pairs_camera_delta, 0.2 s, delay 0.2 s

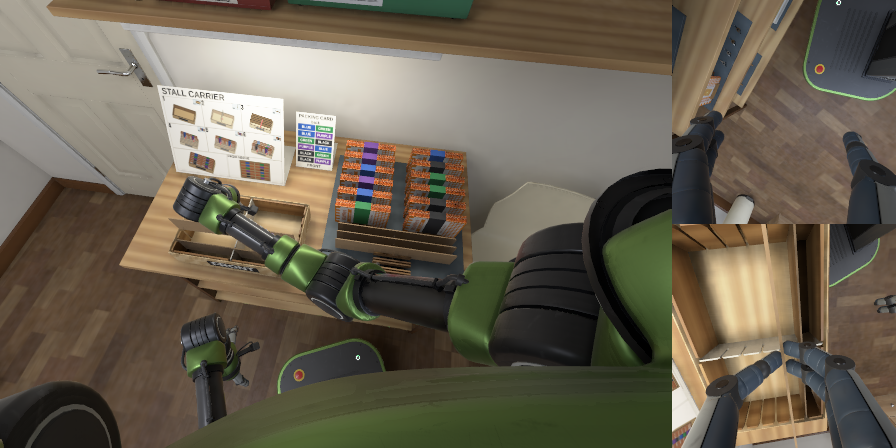R -277 10 839, -1 53 85, -18 83 -53, 0, tips 0 -9 145, 12 6 146, -12 7 146. L -278 375 840, -6 32 95, 35 90 -28, 126, tips 0 75 145, 12 -74 147, -12 -74 147. Base. Head -15 62. Camera 904, 0 -47 -88

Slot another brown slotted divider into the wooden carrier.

R: position x=+1 y=+9 z=+17 rotation rx=-0.5 ry=+0.0 rz=+0.8 thumb thumb_x=+0 thumb_y=+6 thumb_z=-2 index index_x=+0 index_y=-6 index_z=-3 middle middle_x=+0 middle_y=-4 middle_z=-2 | L: position x=+0 y=+0 z=+0 rotation rx=+0.0 ry=+0.0 rz=+0.0 | base forward=+0 left=+0 turn_left=+0.0
